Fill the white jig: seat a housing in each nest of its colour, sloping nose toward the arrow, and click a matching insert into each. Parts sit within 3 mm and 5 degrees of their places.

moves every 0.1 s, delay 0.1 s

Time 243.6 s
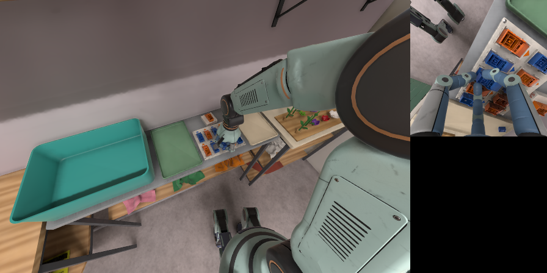C556 R523638330500600500460500592016t500487645i516507646m484507646e545515272

R500502504487500495500
R499503504484500494500
R499502503485500494500
R499502503487500494500
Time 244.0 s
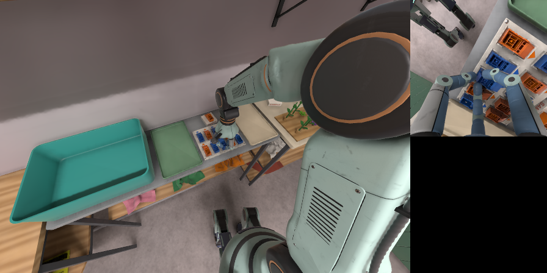C556 R523638331508598480461522589016t500487645i516507646m484507646e541521282

R499502503489500495500
R499502502493500497500t500498501i496500499m504500499
Rt500494502i500502500m500502500
Rt500492502i503504501m497504501
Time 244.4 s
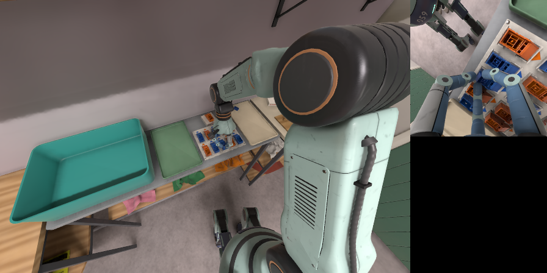C556 R523639331513594469462534586017t500485645i516507646m484507646e539526287

Rt500493501i504505500m497505500
Rm497504500
Ri502503500m497503500
Ri501501500m499501500
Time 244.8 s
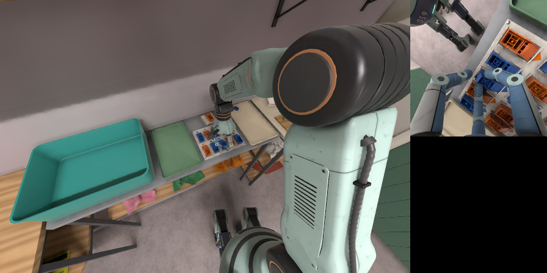C556 R523639331513594469462533586028t500478646i519511646m481511646e539526287

hold
R501498499i500499500
R501497498
hold
hold
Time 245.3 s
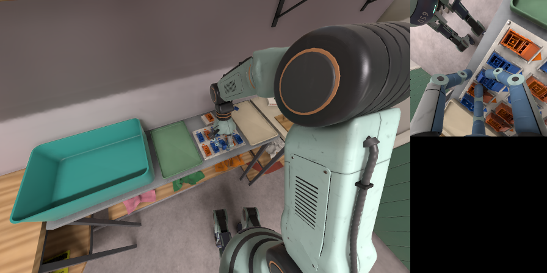C556 R523638331513594469462533586029t500478646i519511646m481511646e539525287

hold
Rt500502499i498499499m502499499
Rt500504498i495497498m505497498
R500500499t500501500i499500500m501499500
Rt500503499i496498499m503498499
Rt500502500
